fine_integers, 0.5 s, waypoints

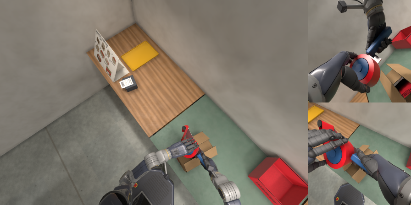R 480 48 349, -45 40 -80, 89 15 -43, 0, tips 65 96 79, 22 60 94, 5 49 81, -12 44 74, -30 53 79. L 501 158 369, 61 -13 -78, -70 39 -61, 96, tips 16 8 123, 21 -113 121, 5 -106 125, -12 -100 124, -28 -100 105. Base. Camera 362 240 1266, 19 28 -94, 74 -67 -4
48048,4788,34851,-17153,-18141,276,0,6456,9586,7935,2171,5998,9397,501,4866,8071,-1182,4420,7409,-2972,5336,7923,50091,15776,36915,-13816,21886,-6331,9600,1576,817,12331,2059,-11289,12101,473,-10649,12469,-1228,-9999,12362,-2798,-10000,10455,0,0,0

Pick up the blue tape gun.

48042,4802,34968,-17138,-18172,106,0,6478,9531,7995,2248,5617,8975,501,4690,7612,-1180,4280,6971,-2972,5210,7799,50058,15769,36901,-13872,21900,-6266,9600,1569,2957,11342,2020,-12995,10605,472,-12221,11446,-1231,-12345,11081,-2911,-11876,9159,-6,-8,-3
